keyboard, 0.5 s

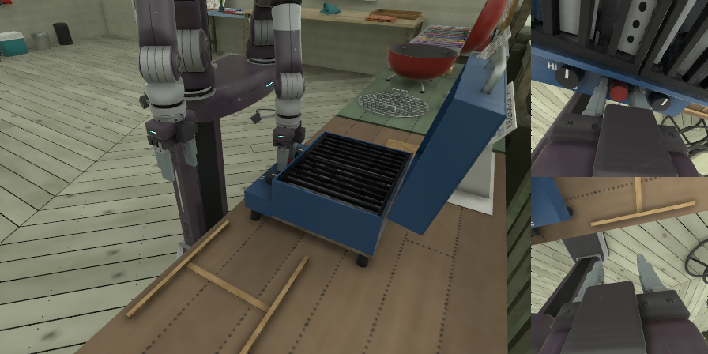R -191 378 595, 0 100 1, -53 1 -85, 60. L 59 477 773, 0 100 0, -40 0 -92, 42. Base. Camera 594, 0 56 83, 100 0 0

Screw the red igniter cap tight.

L> r1 q40
